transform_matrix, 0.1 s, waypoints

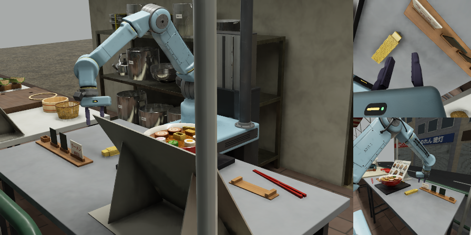R 632 35 119, 19 26 -95, 78 -63 -1, 37. Base. Camera 1310 1265 540, -64 -71 -29, -74 67 -3
matrix: 0.598 0.778 0.192 0.632 0.735 -0.628 0.256 0.035 0.320 -0.012 -0.947 0.119; gripper: 0.037
base: 0.000 0.000 0.000

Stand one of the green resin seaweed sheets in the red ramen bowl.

matrix: 0.584 0.789 0.190 0.635 0.744 -0.614 0.262 0.031 0.324 -0.011 -0.946 0.119
